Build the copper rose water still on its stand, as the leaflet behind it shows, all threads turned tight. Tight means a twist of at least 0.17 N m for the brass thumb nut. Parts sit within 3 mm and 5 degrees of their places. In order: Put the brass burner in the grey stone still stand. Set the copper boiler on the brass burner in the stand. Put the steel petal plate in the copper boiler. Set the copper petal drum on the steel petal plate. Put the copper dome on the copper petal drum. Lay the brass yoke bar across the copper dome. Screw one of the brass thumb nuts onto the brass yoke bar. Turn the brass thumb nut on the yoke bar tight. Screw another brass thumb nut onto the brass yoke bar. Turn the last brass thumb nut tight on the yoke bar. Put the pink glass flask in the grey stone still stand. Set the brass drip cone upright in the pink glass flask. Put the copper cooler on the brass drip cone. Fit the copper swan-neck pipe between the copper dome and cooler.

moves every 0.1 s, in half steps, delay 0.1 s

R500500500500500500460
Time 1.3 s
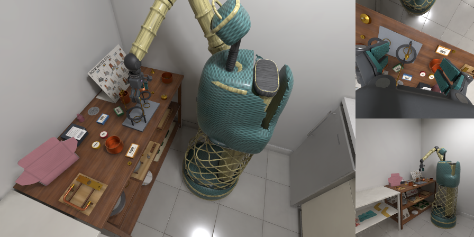C551 R442693445499600500472500404112e510565515

R503490508500502500460
R509474521500504500460
R518482546500506500464
R528514576500510500500e532492545
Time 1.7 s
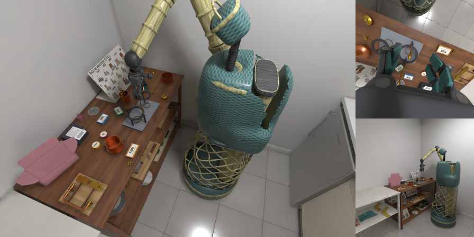C551 R443690448499600500471499404065e513564517

R534540591500514500500e527498550
R535546596501514498500
R534544591501514498500
R534544591502514501500e526500538
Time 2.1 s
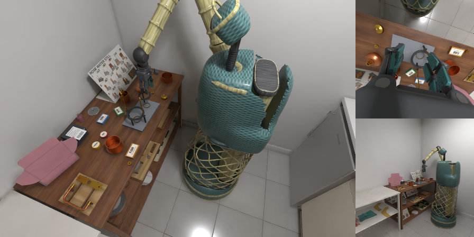C551 R451700470500600499460499408058e521563529

R536546594502514501500
R535546596500514500500
R536546594501514498500
R534544591503514499500e518504531
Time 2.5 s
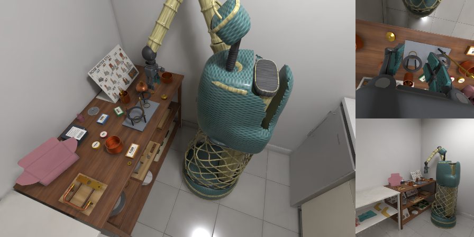C551 R458709488500600499452499412058e525564536

R534550587503514499500e509506525
R531560584502514501500e497508518
R526572575502512501500e474512505
R522582563503508499500e452518491
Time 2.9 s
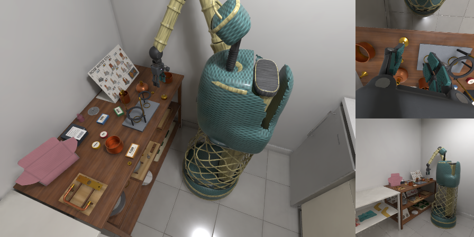C551 R465721507500600499443499418058e527566543

R516590547503506499500e429526474
R511598532502506501500e409532457
R508586518e410532451
R503564508e426528453
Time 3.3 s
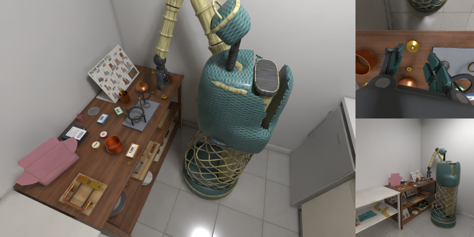C551 R469741517500600499439499421058e513572541

R501542503e448520462
R500526500502500501500e468514472
R500514500e481508482
R501508498e489504489
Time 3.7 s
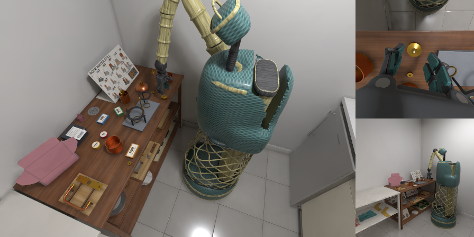C551 R469750517500600500439500421058e501577533

R501504498
hold
hold
R500504500500500500482
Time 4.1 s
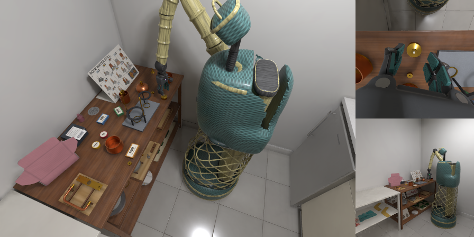C551 R469750517500600500439500421058e500577532

R499522502
R499542502
R497546501
R497540501
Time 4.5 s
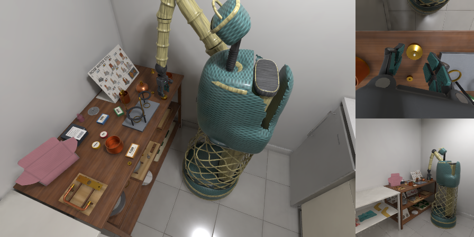C551 R469758518500600500439500421057e491582527

R500526500
R502516501
R502510501
R500506500
